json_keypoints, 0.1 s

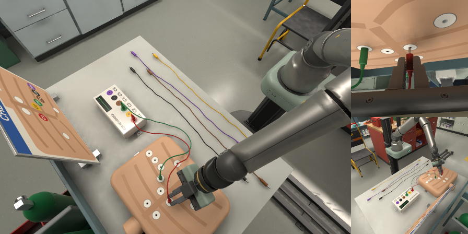R 727 -6 106, 67 -21 -72, 27 96 -4, 11. Camera 766 24 741, -32 -32 -89, -74 67 2
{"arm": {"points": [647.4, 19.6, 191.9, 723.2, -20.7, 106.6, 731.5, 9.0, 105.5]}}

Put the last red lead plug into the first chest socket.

{"arm": {"points": [647.7, 20.7, 182.9, 724.9, -14.4, 97.4, 730.2, 4.9, 96.7]}}
